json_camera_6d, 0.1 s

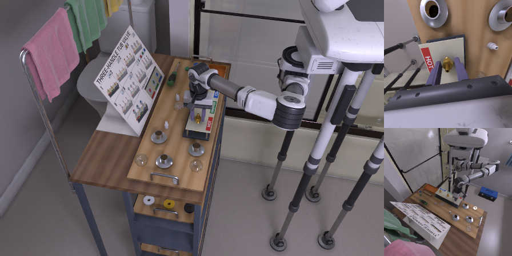R 24 -42 1434, -1 69 72, -99 -10 8, 31. Camera 1096, 2 -69 -72
{"arm": {"position": [0.024, -0.042, 1.434], "rotation": [-0.125, 0.713, -0.690, -0.992, -0.098, 0.078], "gripper": 0.031}}

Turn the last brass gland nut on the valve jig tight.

{"arm": {"position": [0.024, -0.042, 1.434], "rotation": [-0.127, 0.712, -0.690, -0.992, -0.099, 0.080], "gripper": 0.025}}
